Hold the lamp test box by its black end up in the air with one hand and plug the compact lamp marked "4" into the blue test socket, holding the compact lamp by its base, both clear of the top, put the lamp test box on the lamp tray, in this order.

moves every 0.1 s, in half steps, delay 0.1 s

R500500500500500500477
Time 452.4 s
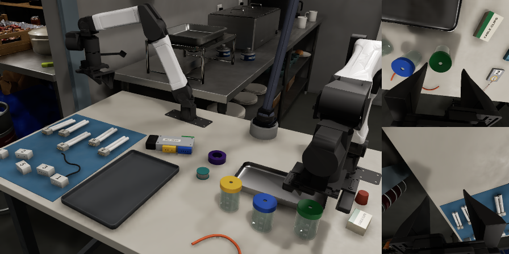C528 R412618561500600501581501441075 L571619386500600502582501443075

R497486483499500504500
R490462458496500510500
R482442420492498517500
R473424375486496523500
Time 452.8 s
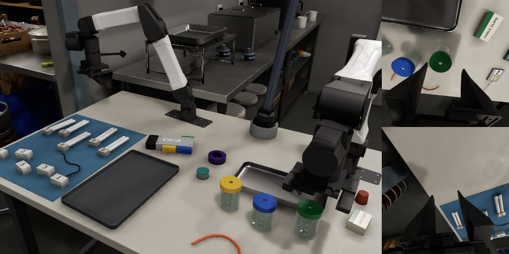C528 R411618559500600501581501442052 L571619386500600502582501443075

R462426340482496527500
R454448319477496525500
R455474312472498521500
R457496310471500516500
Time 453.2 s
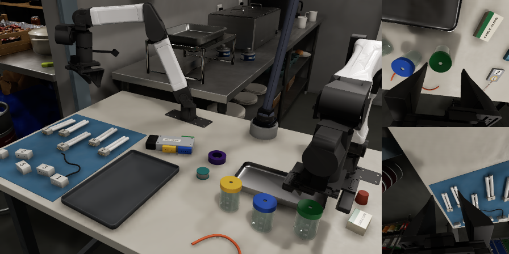C528 R405610538488599495585507447052 L571619386500600502582501443075

R455512309471500514500
R452526306471500511500
R452538303469500509500
R451546305471500508500
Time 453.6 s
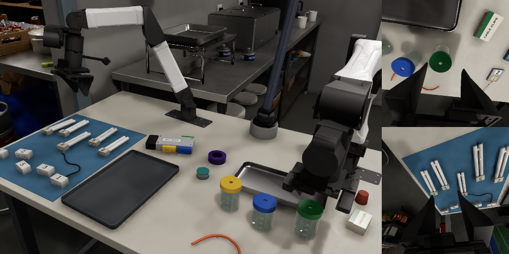C528 R400610512483597483586506450052 L571619386500600502582501443075

R454558310471500508500
R454570319472500506500
R466576347476500505500
R479574389480500503500
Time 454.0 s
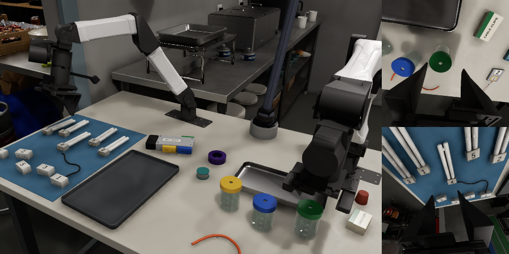C528 R396619486482594472588503453052 L571619386500600502582501443075

R487556430
hold
hold
hold
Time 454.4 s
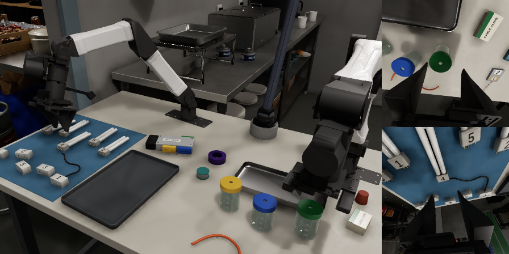C528 R394626476481592466588502453052 L571619386500600502582501443075

R495514490
R496530496501496501500
R496548502507492501500
R496568504510488501500
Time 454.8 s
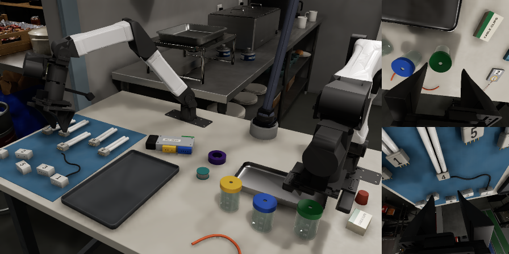C528 R393626475479591465588502453052 L571619386500600502582501443075

R497582506513486501500
R497590503513488501500
R500594500511490500500
R504586498510492498500
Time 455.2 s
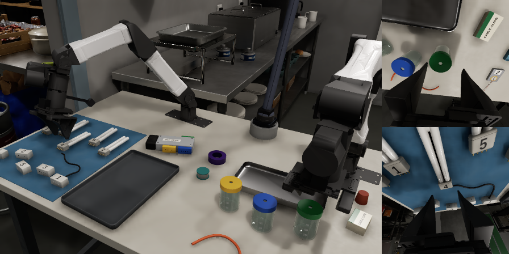C528 R393634476481593468590504456052 L571619386500600502582501443075

R504574498
R501554499504494498500
hold
R497528497
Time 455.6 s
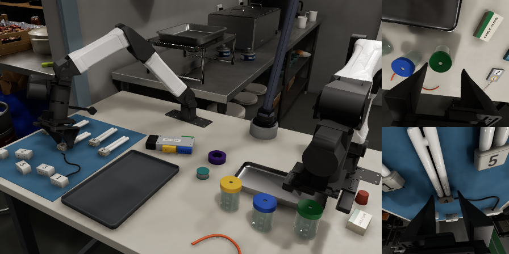C528 R395642477483594471591503458052 L571619386500600502582501443075

hold
R500522497503496500460
R501522499503498500460
R503522500503498500460
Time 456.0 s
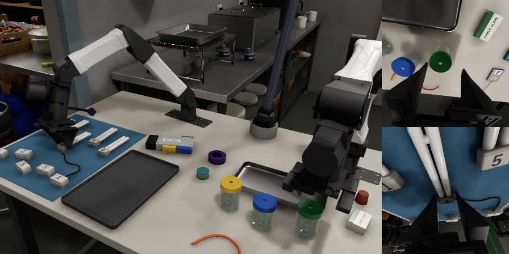C528 R394642477482594470591504459033 L571619386500600502582501443075

R503522500503498500490
R503522500503498500490
R503522500503498500490
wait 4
R496484496500498503500
R493444493499498507500
R505402489497500506500
R529366484500502503500
R576358470501504499500
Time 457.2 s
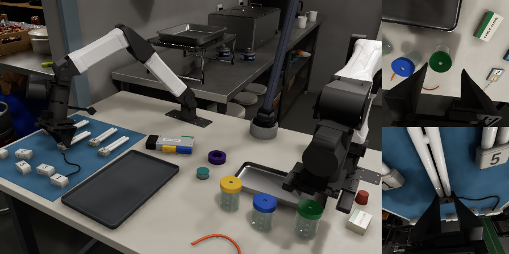C528 R394640476482594470591504459031 L571619386500600502582501443075

R629368460506504494500
R671386453507506490500
R693406454510506487500
R703428472512510484500
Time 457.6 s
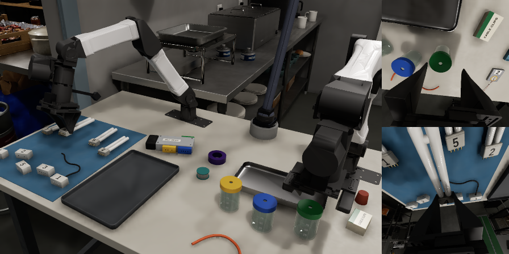C528 R404623469481593469591505460031 L571619386500600502582501443075

R699442490514514485500
R695450506515518490500
R693450515
R692454522511518497500
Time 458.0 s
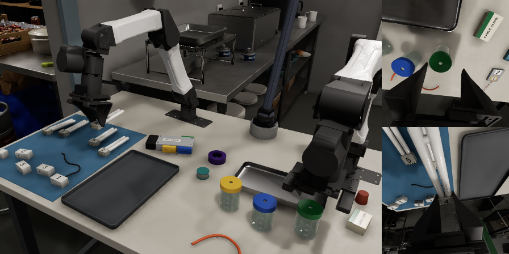C528 R433614463487595473592501461031 L571619386500600502582501443075

R692460530510520498500
R692470544508520500500
R693480558510522501500
R689492574507522504500
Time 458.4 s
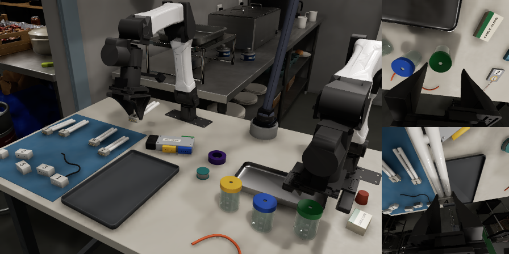C528 R462607463488596476591501460031 L571619386500600502582501443075

R678502586504524507500
R667518597499526507500
R656534600493526510500
R640558602488528510500
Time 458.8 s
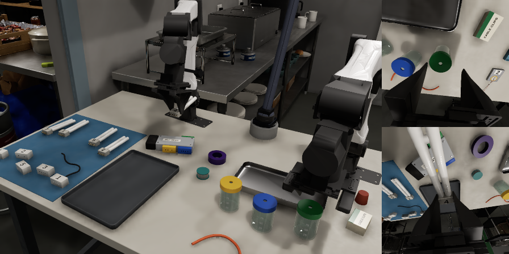C528 R492607473487597478591503459031 L571619386500600502582501443075

R626580597483528509500
R604606582478528506500
R584620566473528505500
R555620538
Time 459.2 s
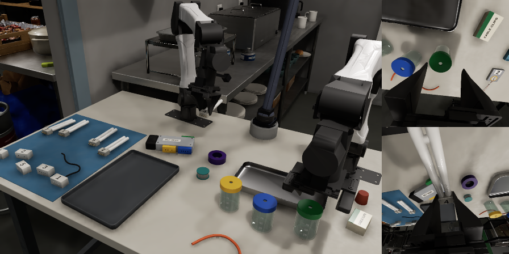C528 R513618490483596477590506458031 L571619386500600502582501443075

R533608512477524501500
R518572487480522498500
R513540474
R512516473
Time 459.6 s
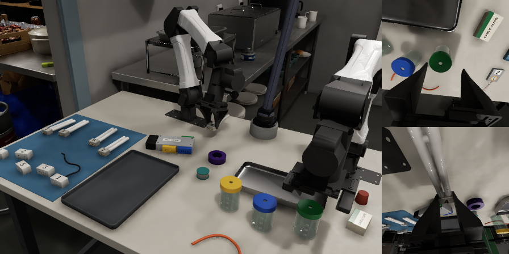C528 R519635499478594474587507451031 L571619386500600502582501443075

hold
R504508490
R496514499499502501500
R489524506502502504500
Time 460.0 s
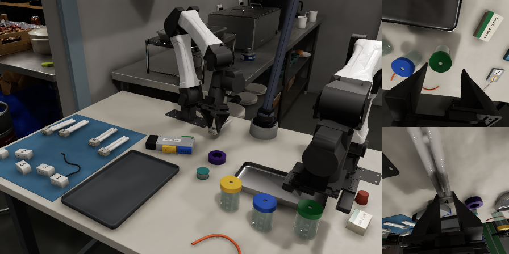C528 R520636496479593470585503448031 L571619386500600502582501443075

R490538505499502504500
R493548499496504502500
R497552492494502500500
R501546484494500500500
